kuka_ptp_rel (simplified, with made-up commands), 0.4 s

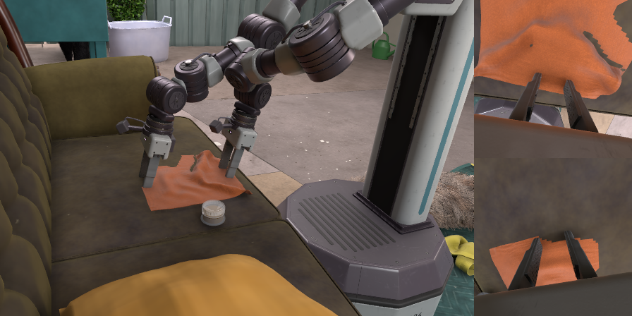R joints 37 -5 -18 37 -6 -59 24, 631 -96 420, 25 0 -97, -1 -100 0, 42. L joints 50 -7 -99 64 -58 -47 151, 419 -89 420, 26 -1 -97, 0 -100 1, 42. Torso joints 516. Camera 781 780 926, -37 -82 -44, -92 38 7

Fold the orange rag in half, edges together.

R: PTP_REL {A1 -0.04, A2 0.02, A3 0.01, A4 0.18, A5 -0.02, A6 -0.15, A7 0.01}
R: GRIP(42.2)
L: PTP_REL {A1 -1.81, A2 0.84, A3 3.10, A4 0.96, A5 -0.55, A6 -2.62, A7 -2.08}
L: GRIP(44.8)
